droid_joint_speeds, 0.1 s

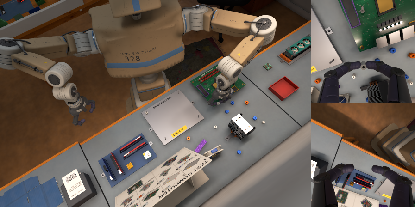R joints 147 49 -133 130 -71 27 27, 304 -336 994, 0 0 -100, -71 71 0, 38, tips 0 -28 130, 0 27 130. L joints 109 47 -116 118 -73 4 71, 345 316 872, 0 1 -100, -4 100 1, 8, tips 0 13 129, 0 -11 130. Torso joints 469. Base. Camera 788 -38 1866, -47 3 -88, 22 97 -8

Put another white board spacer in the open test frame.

[0.00, 0.00, 0.00, 0.00, 0.00, 0.00, 0.00, 0.69, 0.000, 0.000, 0.000, 0.000, 0.000, 0.000, -0.09, -0.60, 0.18, -0.18, -0.01, 0.09, 0.14, 1.00, 0.000, 0.000, 0.000, 0.000, 0.000, 0.000, 0.000, 0.000, 0.000, 0.00]
